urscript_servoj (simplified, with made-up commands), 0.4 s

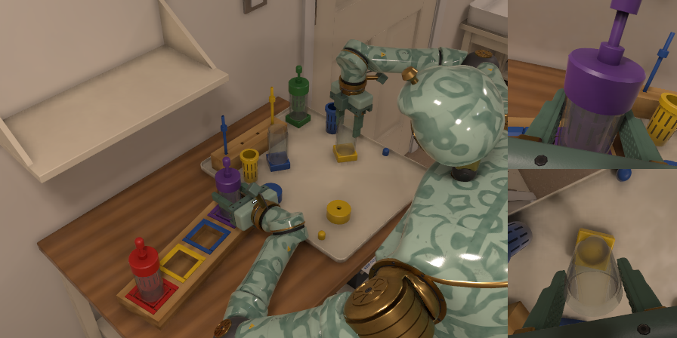R joints 90 65 -78 98 -132 113 103, 503 -379 104, 1 0 -100, -96 29 -1, 54. L joints 59 18 -78 100 -6 -81 -74, 610 -2 98, 98 -17 -13, -17 -99 0, 54. Torso joints 265. Base. Camera -66 707 1017, 48 -58 -66, -79 -61 -4
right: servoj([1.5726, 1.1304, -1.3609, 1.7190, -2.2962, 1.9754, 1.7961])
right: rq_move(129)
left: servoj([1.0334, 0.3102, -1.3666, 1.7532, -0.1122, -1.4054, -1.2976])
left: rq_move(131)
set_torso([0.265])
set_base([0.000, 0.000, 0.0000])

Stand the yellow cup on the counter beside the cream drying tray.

right: servoj([1.5761, 1.1306, -1.3610, 1.7200, -2.2966, 1.9799, 1.7948])
right: rq_move(152)
left: servoj([1.0289, 0.3137, -1.3699, 1.7507, -0.1156, -1.3959, -1.2933])
left: rq_move(89)
set_base([0.000, 0.000, 0.0001])
